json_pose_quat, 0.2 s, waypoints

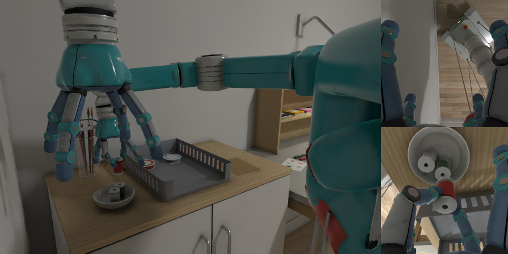R 564 -327 974, -10 -3 -99, -20 -98 5, 12, tips 0 -12 122, 76 0 122, 0 14 123, -76 0 122. L 419 -5 1127, 0 0 -100, 0 -100 0, 126, tips 0 73 123, 73 0 123, 0 -73 123, -73 0 123. Camera 251 282 1230, 17 -96 -23, -98 -18 0
{"right": {"position": [0.564, -0.327, 0.974], "rotation": [0.018, 0.994, -0.100, -0.049], "gripper": 0.012, "thumb": [0.000, -0.012, 0.122], "index": [0.076, 0.000, 0.122], "middle": [0.000, 0.014, 0.123], "ring": [-0.076, 0.000, 0.122]}, "left": {"position": [0.419, -0.005, 1.127], "rotation": [0.000, 1.000, 0.000, 0.000], "gripper": 0.126, "thumb": [0.000, 0.073, 0.123], "index": [0.073, 0.000, 0.123], "middle": [0.000, -0.073, 0.123], "ring": [-0.073, 0.000, 0.123]}}

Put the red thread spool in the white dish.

{"right": {"position": [0.585, -0.311, 0.959], "rotation": [0.027, 0.997, -0.049, -0.047], "gripper": 0.000, "thumb": [0.000, -0.005, 0.119], "middle": [0.000, 0.002, 0.117]}}
